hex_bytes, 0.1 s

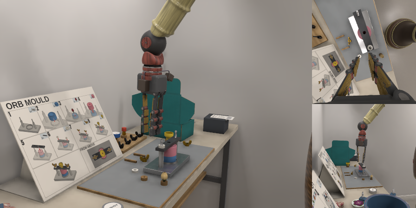R -10 273 1015, 0 100 1, 73 1 -69, 31. Camera 1259, 1 19 98, 100 -4 0

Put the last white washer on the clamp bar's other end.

77B7B08FF7FD80899CBB8
